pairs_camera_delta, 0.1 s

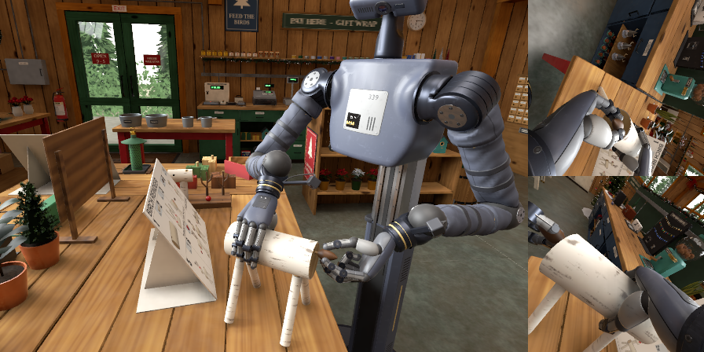R -9 179 709, -10 98 19, -35 14 -92, 69, tips 18 2 125, 19 91 126, 4 81 126, -12 84 122, -28 97 106. L 133 163 637, -98 -15 10, 17 -97 17, 14, tips 14 -31 124, 23 -59 125, 6 -62 125, -10 -43 55, -22 -42 51. Base. Camera 562, 2 -94 -33

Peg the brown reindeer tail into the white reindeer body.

R: position x=+1 y=-1 z=+0 rotation rx=+0.0 ry=+0.2 rz=-0.4 grip=-15 thumb thumb_x=-4 thumb_y=+42 thumb_z=-3 index index_x=+0 index_y=-16 index_z=+1 middle middle_x=+1 middle_y=-11 middle_z=-3 ring ring_x=+0 ring_y=+3 ring_z=+0 little little_x=+1 little_y=-5 little_z=+2 | L: position x=-1 y=+0 z=+1 grip=-14 thumb thumb_x=+5 thumb_y=-24 thumb_z=-9 index index_x=-2 index_y=+15 index_z=-6 middle middle_x=-1 middle_y=+9 middle_z=-4 ring ring_x=+0 ring_y=+0 ring_z=+0 little little_x=+0 little_y=+0 little_z=+0 | base forward=+0 left=+0 turn_left=+0.0
